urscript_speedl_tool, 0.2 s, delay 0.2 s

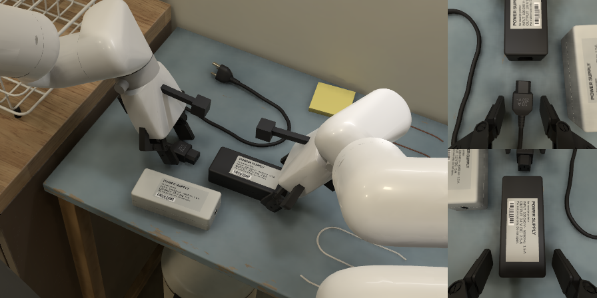R 141 886 666, -44 88 19, 39 0 92, 88. L -43 888 751, 40 90 -17, -39 0 -92, 55. Camera 918, 4 77 64, 100 -5 0

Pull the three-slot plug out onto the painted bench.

speedl(in_tool([0.039, 0.001, -0.166, 0.00, 0.00, 0.00]), a=5) # right
rq_move(4) # right
speedl(in_tool([0.036, -0.003, -0.169, 0.00, 0.00, 0.00]), a=5) # left
rq_move(97) # left
